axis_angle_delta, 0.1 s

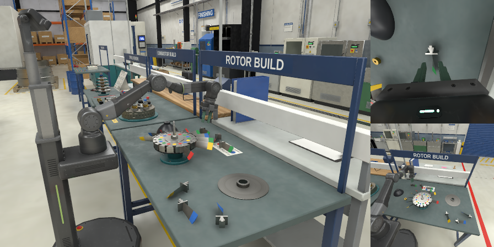R 768 -33 85, -25 0 -97, 97 -3 -25, 30. Base. Camera -52 -1519 593, 39 87 -29, 91 -42 -3

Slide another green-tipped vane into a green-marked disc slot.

position: -0.1 0.2 -1.5; rotation: 0.11 -0.23 -0.97 1.5
base: 0.0 0.0 0.0
